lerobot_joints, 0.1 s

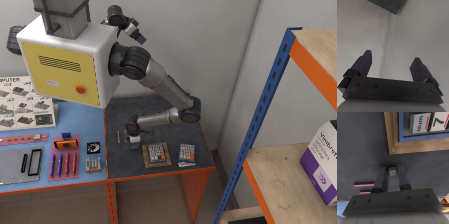R joints 22 42 -102 107 16 -63 -27, 148 -184 21, 0 0 -100, -88 -48 0, 25. L joints 45 -4 -45 115 30 -102 17, 456 -117 517, 42 -53 -74, 78 62 -1, 94. Torso joints 590. Base. Camera -838 -524 1298, 71 12 -70, 23 -97 7
{"right_j1.pos": 22.1, "right_j2.pos": 41.9, "right_j3.pos": -101.8, "right_j4.pos": 106.8, "right_j5.pos": 15.5, "right_j6.pos": -63.0, "right_j7.pos": -27.1, "right_grip.pos": 27, "left_j1.pos": 45.1, "left_j2.pos": -4.5, "left_j3.pos": -45.0, "left_j4.pos": 114.9, "left_j5.pos": 30.2, "left_j6.pos": -101.9, "left_j7.pos": 17.3, "left_grip.pos": 100, "t1.pos": 590.3, "forward.pos": 0.0, "left.pos": 0.0, "turn_left.pos": 0.0}

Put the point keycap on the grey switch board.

{"right_j1.pos": 22.2, "right_j2.pos": 41.8, "right_j3.pos": -101.9, "right_j4.pos": 106.6, "right_j5.pos": 15.6, "right_j6.pos": -62.8, "right_j7.pos": -27.5, "right_grip.pos": 13, "left_j1.pos": 45.1, "left_j2.pos": -4.4, "left_j3.pos": -45.0, "left_j4.pos": 114.9, "left_j5.pos": 30.2, "left_j6.pos": -101.9, "left_j7.pos": 17.3, "left_grip.pos": 100, "t1.pos": 590.3, "forward.pos": 0.0, "left.pos": 0.2, "turn_left.pos": 0.0}
